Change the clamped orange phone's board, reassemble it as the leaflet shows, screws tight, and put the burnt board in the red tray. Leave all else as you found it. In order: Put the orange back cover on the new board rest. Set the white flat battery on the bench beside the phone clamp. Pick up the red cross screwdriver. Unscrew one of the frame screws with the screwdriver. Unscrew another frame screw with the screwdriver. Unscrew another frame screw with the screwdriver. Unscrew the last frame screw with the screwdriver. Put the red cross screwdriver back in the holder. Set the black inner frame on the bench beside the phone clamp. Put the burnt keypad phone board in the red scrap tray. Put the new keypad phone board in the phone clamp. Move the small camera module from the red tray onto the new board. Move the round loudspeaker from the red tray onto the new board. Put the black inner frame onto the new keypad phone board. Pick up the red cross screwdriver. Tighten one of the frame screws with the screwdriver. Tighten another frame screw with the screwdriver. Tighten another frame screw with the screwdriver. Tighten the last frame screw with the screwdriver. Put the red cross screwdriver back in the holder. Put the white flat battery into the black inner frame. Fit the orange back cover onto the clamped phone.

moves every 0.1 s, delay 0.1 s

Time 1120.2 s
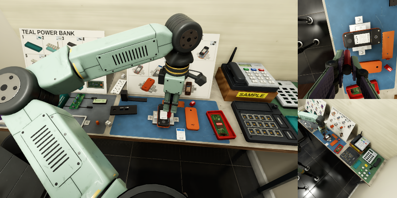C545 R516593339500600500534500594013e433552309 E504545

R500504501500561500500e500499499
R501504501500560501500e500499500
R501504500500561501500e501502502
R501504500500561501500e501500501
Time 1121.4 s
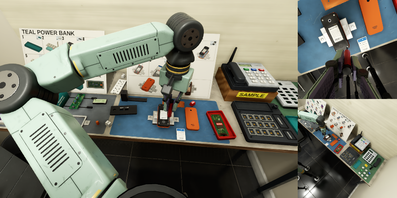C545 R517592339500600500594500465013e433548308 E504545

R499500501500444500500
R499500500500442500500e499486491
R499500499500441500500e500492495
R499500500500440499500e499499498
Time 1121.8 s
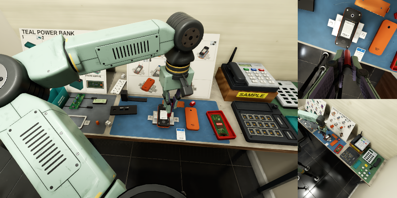C545 R516592339500600500590500545013e433542305 E504545

R499500500500440500500e499500499
R499500500500441500500e500498498
R500500499500441500500e500501500
R500500499500440500500e498504501
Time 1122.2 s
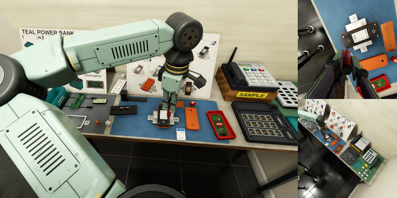C545 R516592339500600500535500594013e433542305 E504545

R500500499500440500500e500499499
R500500499500440500500e500499499
R500500499500440500500e500500500
R500500500500441500500e500500500
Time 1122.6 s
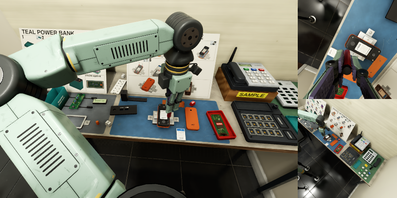C545 R516592339500600500443500582013e433542304 E504545

R500500500500440500500e500501501
R501500499500440500500e500498499
R501500499500440500500e501497499
R501500500500440500500e500501501
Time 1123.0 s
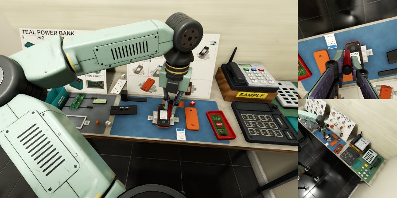C545 R516592338500600500402500522013e433542304 E504545

R501500500500440500500e500503502
R501500500500440500500e501500501
R501500500500440500500e501497499
R501500500500444500500e500502502
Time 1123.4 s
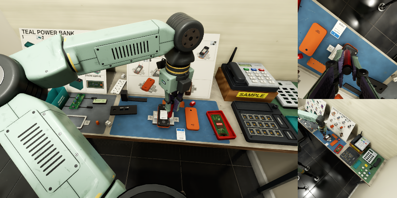C545 R517592338500600500420500440013e433542305 E504545

R500501500500464500500
R500502501500487500500
R500504500
R500505500
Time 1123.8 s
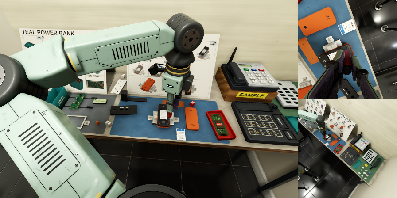C545 R517593339500600500452500412013e433542305 E504545

R500504500500500500500
R500503500
hold
hold
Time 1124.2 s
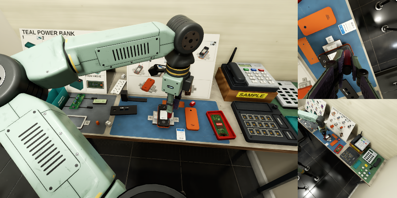C545 R517593339500600500452500412013e433542305 E504545

R500503500500524500500e498517508
R499503500500548500500
R499503500499559500500
R499503500499560500500e498515506
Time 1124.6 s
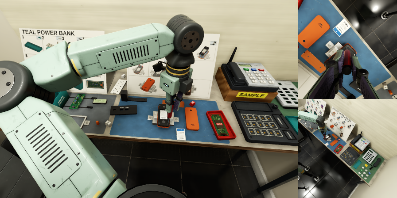C545 R517593339500600500420500440013e433547308 E504545

R499503499500560500500e499505501
R499503499500561500500e498503499
R499503500499561500500e499499498
R499503501499561500500e500501500
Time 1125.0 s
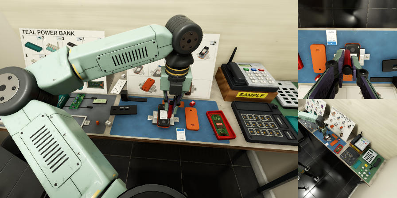C545 R516593339500600501402500521013e433551309 E504545

R499503500499560501500e500501501
R499503500500561501500e501500501
R499503500500560501500e500504502
R499503501499559501500e499500500
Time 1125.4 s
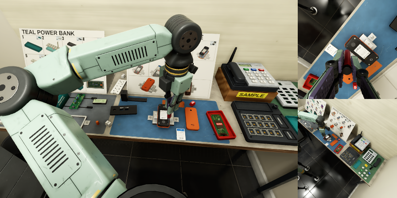C545 R516593339501600501461500592013e432552309 E504545

R500503501499561501500e501501502
R500503501500560501500e501500501
R500503500500561501500e500501501
R500503500500560500500e500502501
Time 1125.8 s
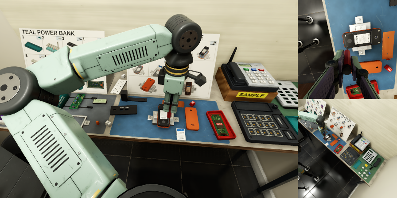C545 R516593339500600500534500594013e433551309 E504545

R500503500500561501500e500499500
R500503501500560501500e501502502
R500503501500559501500e501500501
R500503500500560501500e501496499
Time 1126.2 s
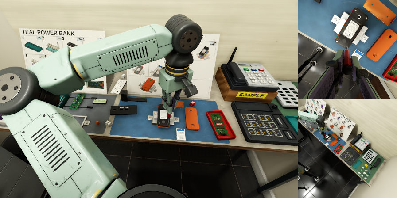C545 R517593339500600500597500525013e433552310 E504545

R500503500500560500500e500500500
R500502500500556500500e500497498
R500501500500537501500e500493497
R500498500500514501500
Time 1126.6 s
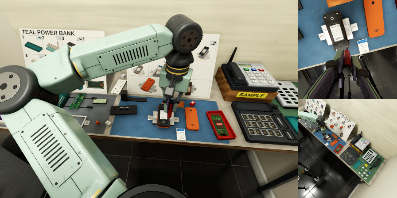C545 R517593339500600500590499457013e433551309 E504545

R500497500
R500497500500497500500
R500499500500477500500
R499499500500455500500e499485491
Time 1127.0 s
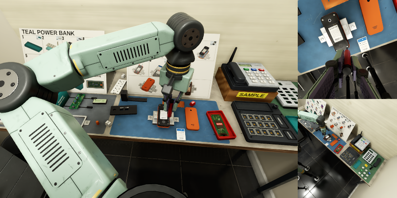C545 R517592339500600500590500457013e434549309 E504545

R499499500500442500500
R499500500500441500500e499488492
R499500500500441500500e499497497
R499500501500442500500e499500499
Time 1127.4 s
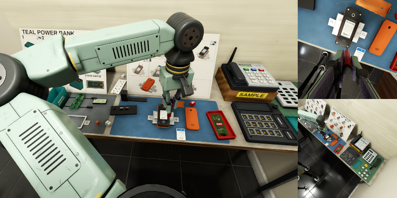C545 R516592339500600500589500545013e433542305 E504545

R499500500500440500500e499500499
R500500499501441500500e499500499
R500500499501442500500e499500499
R499500500500442500500e499503501
